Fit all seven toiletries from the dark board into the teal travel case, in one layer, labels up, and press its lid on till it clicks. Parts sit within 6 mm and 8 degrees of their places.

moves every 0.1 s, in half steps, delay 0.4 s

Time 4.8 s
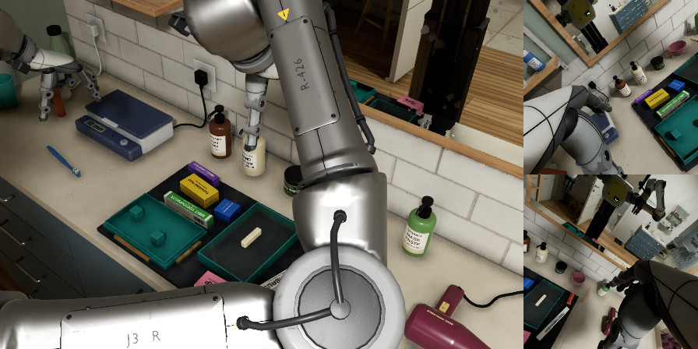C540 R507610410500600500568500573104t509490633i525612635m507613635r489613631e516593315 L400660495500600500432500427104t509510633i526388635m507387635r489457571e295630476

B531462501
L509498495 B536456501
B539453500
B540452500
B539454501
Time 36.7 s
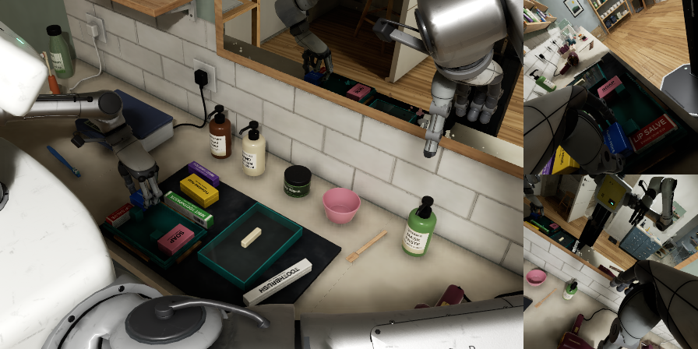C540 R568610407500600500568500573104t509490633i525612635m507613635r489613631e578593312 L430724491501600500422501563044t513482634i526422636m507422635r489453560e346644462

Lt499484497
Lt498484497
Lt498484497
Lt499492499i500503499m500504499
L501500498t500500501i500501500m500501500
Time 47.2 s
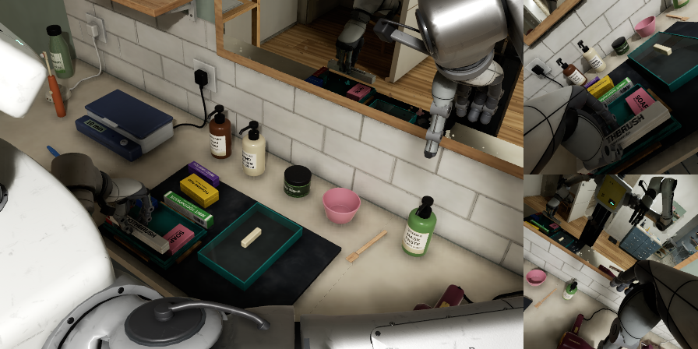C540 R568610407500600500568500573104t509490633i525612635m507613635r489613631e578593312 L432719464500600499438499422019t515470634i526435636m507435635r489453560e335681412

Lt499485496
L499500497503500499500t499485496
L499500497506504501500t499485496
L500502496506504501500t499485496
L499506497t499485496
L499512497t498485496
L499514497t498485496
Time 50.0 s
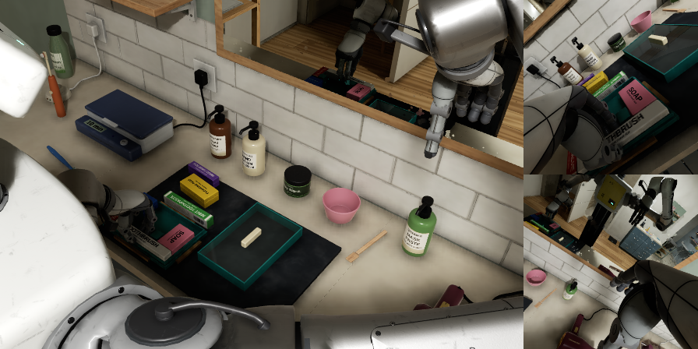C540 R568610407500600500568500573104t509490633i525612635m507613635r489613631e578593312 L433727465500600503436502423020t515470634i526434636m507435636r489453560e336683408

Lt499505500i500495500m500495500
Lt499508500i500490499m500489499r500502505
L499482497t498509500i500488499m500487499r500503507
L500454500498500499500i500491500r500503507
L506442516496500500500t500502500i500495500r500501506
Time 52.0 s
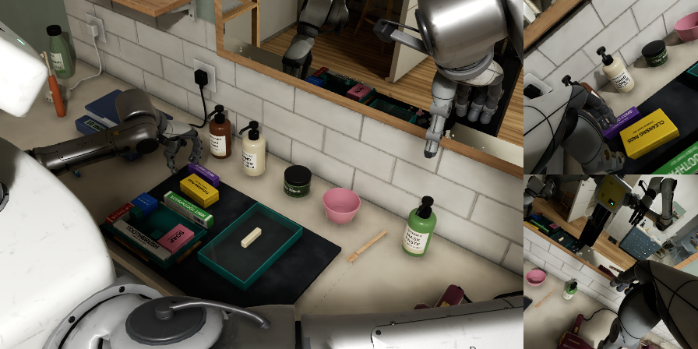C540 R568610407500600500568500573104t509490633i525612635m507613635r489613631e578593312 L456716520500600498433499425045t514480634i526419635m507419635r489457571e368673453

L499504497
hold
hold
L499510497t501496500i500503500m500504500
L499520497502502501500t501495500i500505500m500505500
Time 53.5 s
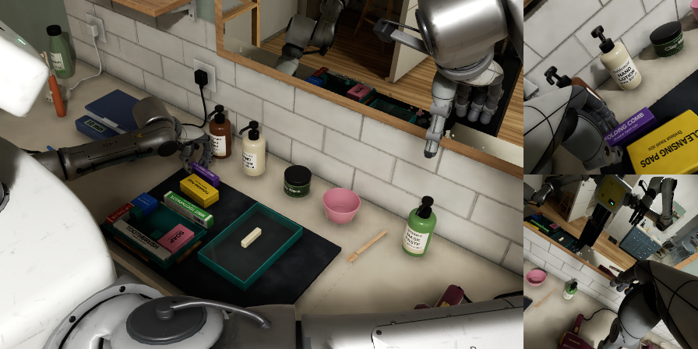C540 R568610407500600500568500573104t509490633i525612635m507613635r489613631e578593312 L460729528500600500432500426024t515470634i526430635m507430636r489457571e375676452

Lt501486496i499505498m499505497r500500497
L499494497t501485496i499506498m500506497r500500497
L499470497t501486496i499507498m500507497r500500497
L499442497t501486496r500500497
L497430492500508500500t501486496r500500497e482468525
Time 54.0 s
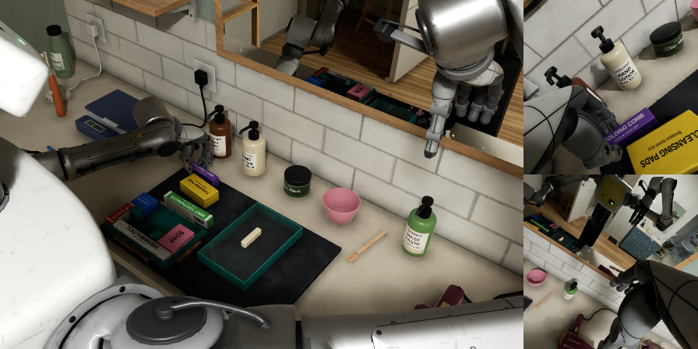C540 R568610407500600500568500573104t509490633i525612635m507613635r489613631e578593312 L460729528500600500432500426021t515469634i525432635m507433635r489457570e375676452

L494434489498516499500t501486496r500499497
L492454483498524499500t501486496r500499497
L490476478500532500500t500486496r500499497
L489490475500536500500t500486496r500499497
L488496473498538499500t500486496
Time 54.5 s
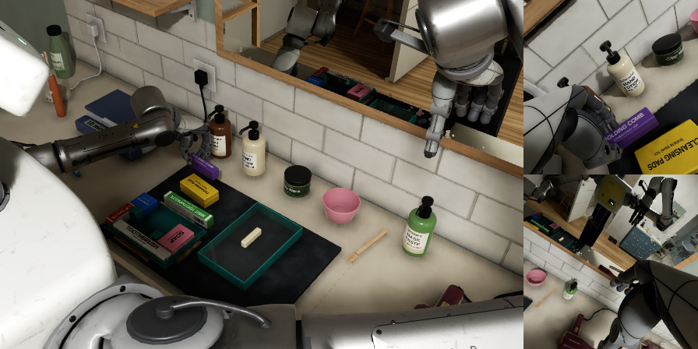C540 R568610407500600500568500573104t509490633i525612635m507613635r489613631e578593312 L460717527500600501430500429019t516468634i526432635m507433635r489457565e370670456

L488498473498538499500t500486496r500499498
L487498475498538499500t500486496r500498499
L488498473498538499500t500486496
L488498473498538499500t500486496
L487498475500538500500t500486496
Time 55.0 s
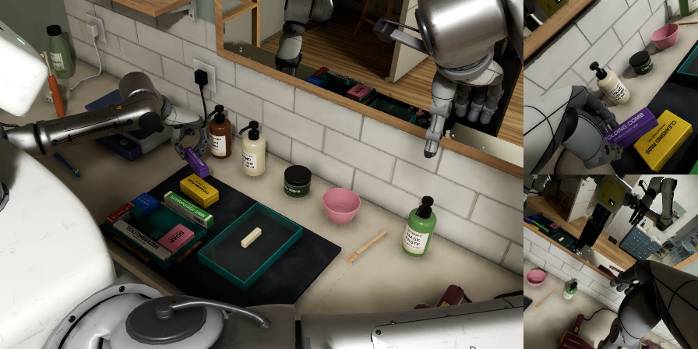C540 R568610407500600500568500573104t509490633i525612635m507613635r489613631e578593312 L457713521500600501411500454019t516468634i526432635m507433635r489455561e362662459

L488498473500538500500t500487496
L488498473498538499500t500487496
L488498473498538499500t500487496
L489498475499538502500t500486496
L489498475499538502500t500486497
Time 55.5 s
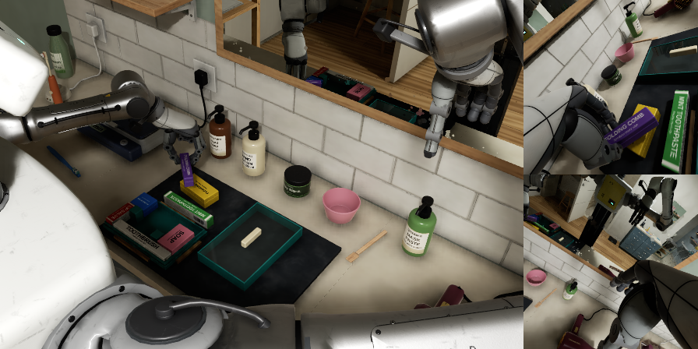C540 R568610407500600500568500573104t509490633i525612635m507613635r489613631e578593312 L454713515500600501401500488019t516468634i526432635m507433635r489453560e358656462

L488498473498538499500t500486497
L488498473498538499500t499486496
L490498474497538501500t499486496
L490498474499538502500t499486496
L488498473500538500500t499486496
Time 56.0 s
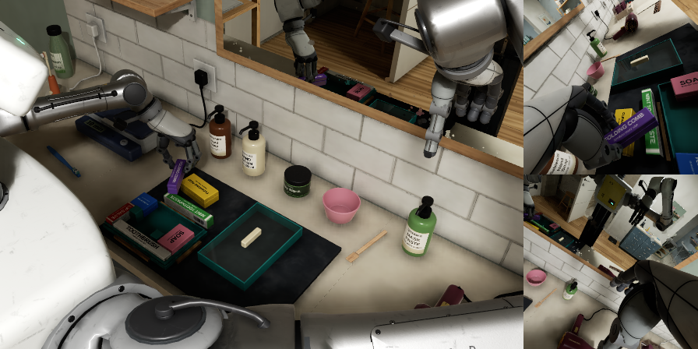C540 R568610407500600500568500573104t509490633i525612635m507613635r489613631e578593312 L451713508500600501403500523019t516468634i526433635m507433635r489453560e358652464

L487498475500536500500t499486496
L489498475499536502500t499486496
L490498474497538501500t499486496m500506498
L488498473497538501500t499486496
L488498473500538500500t499487496
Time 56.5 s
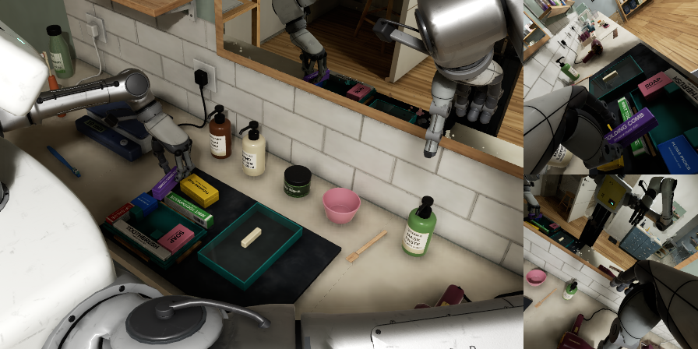C540 R568610407500600500568500573104t509490633i525612635m507613635r489613631e578593312 L448713501500600501417500556019t516468634i526432635m507433635r489453560e360651466

L490498474500538500500t499487496
L490498474499538502500t499487496
L490498474499536502500t499487496
L491498472500536500500t499487496
L488498473500538500500t499487496
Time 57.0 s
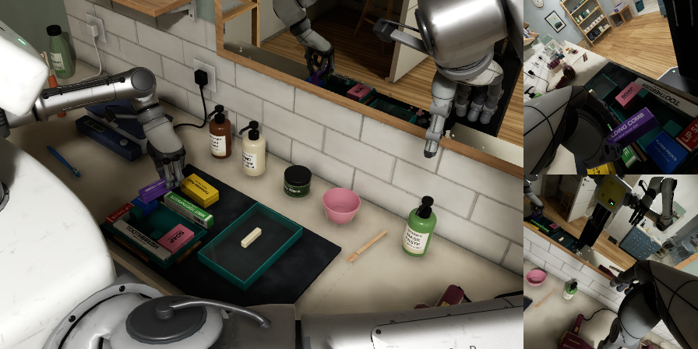C540 R568610407500600500568500573104t509490633i525612635m507613635r489613631e578593312 L445713495501600501441500581019t516468634i526432635m507433635r489453560e363650467

L488498473499538502500t499487496
L488498473499536502500t498487496
L490498474499536502500t498487496
L490498474499538502500t498487496
L490498474500538500500t498487496
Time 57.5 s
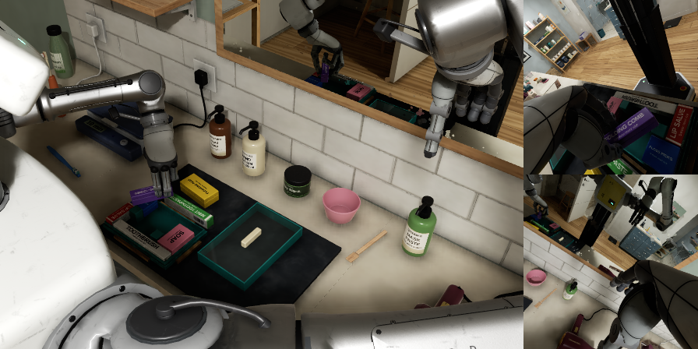C540 R568610407500600500568500573104t509490633i525612635m507613635r489613631e578593312 L443713488501600501473499596019t516468634i526432635m507433635r489453560e366650469

L487498475500536500500t498487496e514492508
L487498475499536502500t498487496e515476515
L487498475499536502500t498487496e516472518
L490498474500536500500t498487496e516472518
L490498474500538500500t498487496e515474515
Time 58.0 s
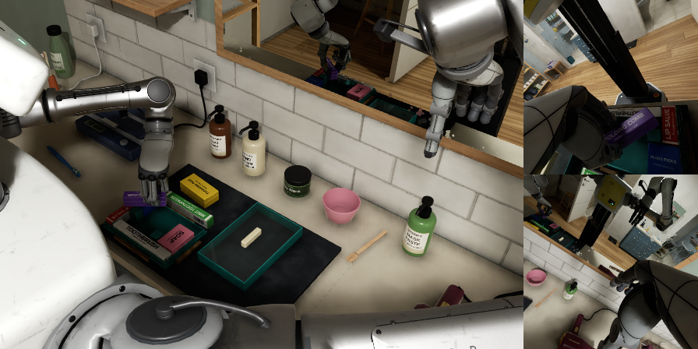C540 R568610407500600500568500573104t509490633i525612635m507613635r489613631e578593312 L440713481501600500509500600019t516468634i526432635m507433635r489453560e368649470

L490498474500538500500t498487496e517472516
L489500475500534500500t498487496e517482512
L488504477499530502500t498487496
L493518482499522502500t498487496
L495528487500514500500t498487496
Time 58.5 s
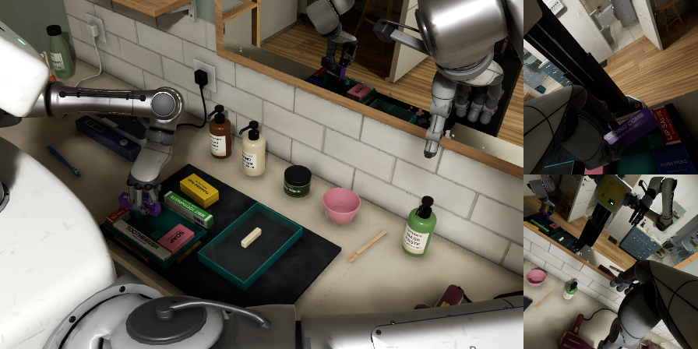C540 R568610407500600500568500573104t509490633i525612635m507613635r489613631e578593312 L437713474500600500543499590019t516468634i526432635m507433635r489453560e371640474

L496520494t498487497
L499506497500502500500t498487497
Lt498487496
L499498497t498487496
L497498497499500497500t498487496
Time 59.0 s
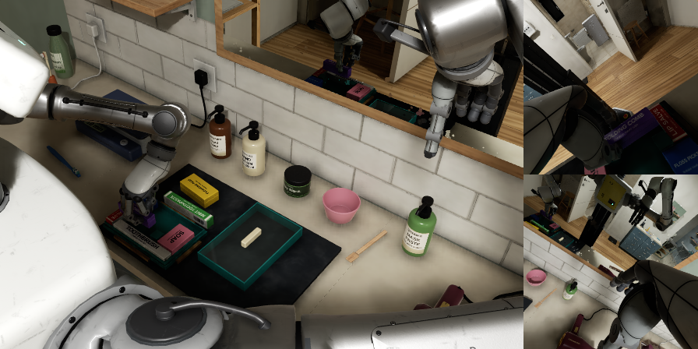C540 R568610407500600500568500573104t509490633i525612635m507613635r489613631e578593312 L435717470500600500561500579019t516468634i526432635m507433635r489453560e372642474

L495492502491502490500t498487496
L491490505484502482500t497487496
L494502504487500485500t497487496
L496514500494500493500t497487496
L499512497t497487496
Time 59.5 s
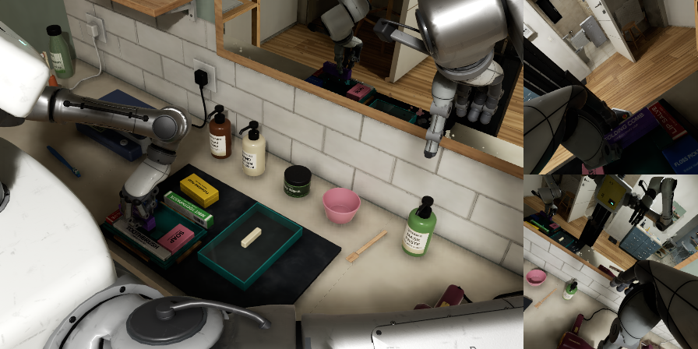C540 R568610407500600500568500573104t509490633i525612635m507613635r489613631e578593312 L435718470502600499562500578019t516468634i526433635m507433635r489453560e371642474

L499508497502500501500t497487496
L502514495510500511500t497487496
L508522492516500518500t497487496
L507522494511500514500t497487496
L500518496t497487496
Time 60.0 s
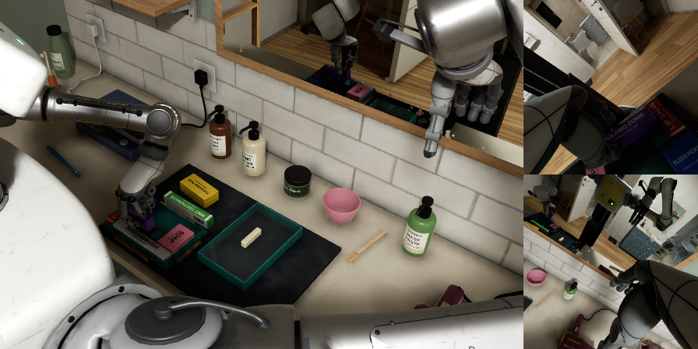C540 R568610407500600500568500573104t509490633i525612635m507613635r489613631e578593312 L434719471510599491562501578019t516468634i526433635m507433635r489453560e369642473

L498512495t497487496
Lt497487496
Lt497487496
Lt497487496
Lt497487496
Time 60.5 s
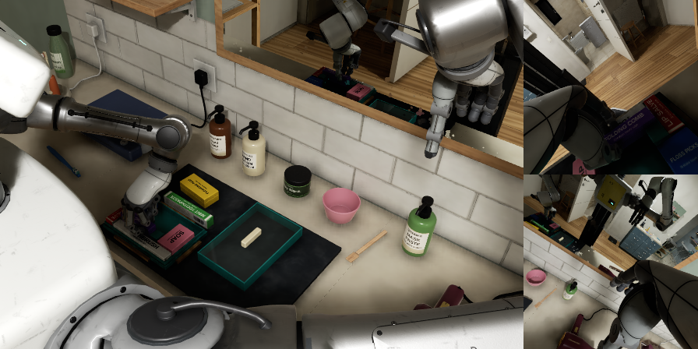C540 R569610407500600500568500573104t509490633i525612635m507613635r489613631e578593312 L435725470501600499562501578019t516468634i526433635m507433635r489453560e374646473

Lt497487496
Lt497490498i500505499m499505498
L498500499t499497499i500502499m500502499
Lt500501500i500499500m500499500
hold
L499500497i500498500m500499500
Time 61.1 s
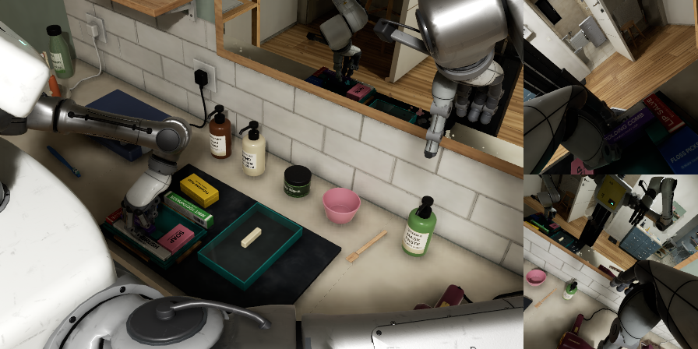C540 R568610407500600500568500573104t509490633i525612635m507613635r489613631e578593312 L435725470501600499562500578020t516468634i526433635m507433635r489453560e374646473

Lt500500499m500499500
Lt500502500i500496500m500496500
Lt499507500i500490500m500490500r500501503
L499494497t498510500i500485500m500485500r500503507
L500472500502500501500t499508500i499484500m500485499r500503507
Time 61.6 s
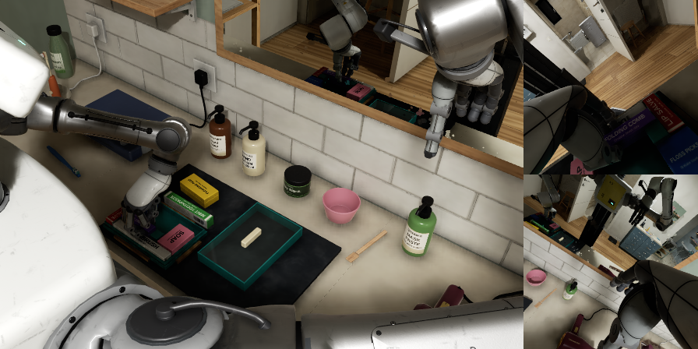C540 R568610407500600500568500573104t509490633i525612635m507613635r489613631e578593312 L435726470501600499562501578023t515470634i526432635m507432635r489453560e374646473

L505450504t499504500i500493500m500494500r500502507e508464517
L526450520i500501500m500501500e535458524
L548464544i500504501r500500503e560472522
L564482557e582478521
L571496562502500501500r500500501e594488516
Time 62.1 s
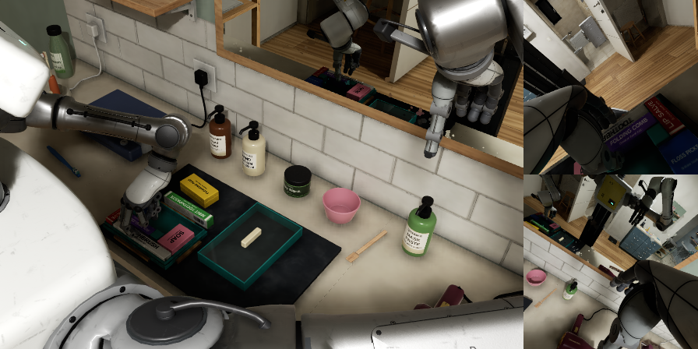C540 R568610407500600500568500573104t509490633i525612635m507613635r489613631e578593312 L435720470500600500562500578049t514480634i525415635m507415635r489456568e374643474

L568504559e592502506
L558512552
L537528534
L518538514
L505528504
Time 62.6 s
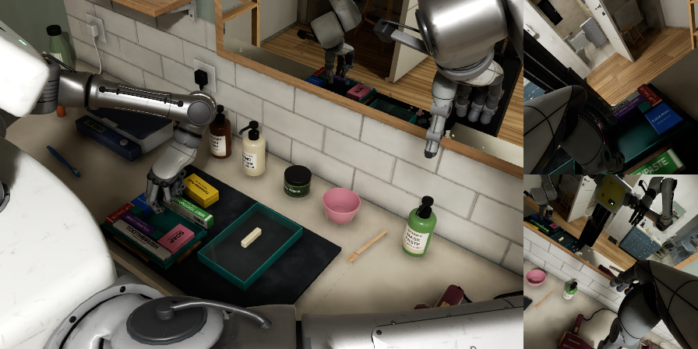C540 R569610407500600500568500573104t509490633i525612635m507613635r489613631e578593312 L452717485500600499562501578046t514480634i525419636m507418635r489456571e394637479

hold
hold
hold
L498504499t500498500i500505499m500503500
L498510499500498500500t501496501i500506500m500504501
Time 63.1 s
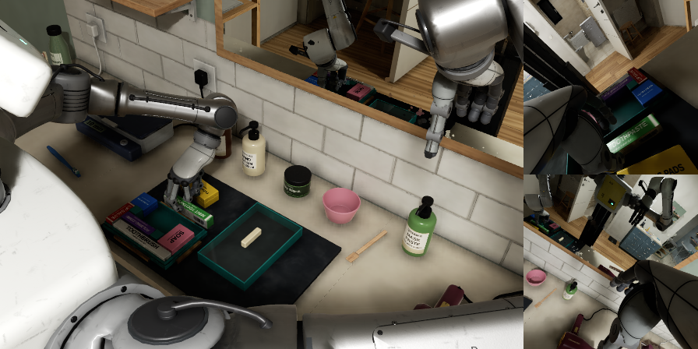C540 R568610407500600500568500573104t509490633i525612635m507613635r489613631e578593312 L458723491500600500562500578046t514480634i525419636m507418635r489456571e403642477

L498512499m500504501
L500512500t501496500i500503500m500505500
L501512498t500498500m500502500
L499510497t500494499i500504499m500504499r500500499
L502508501t500499500i500501500m500501500r500500501
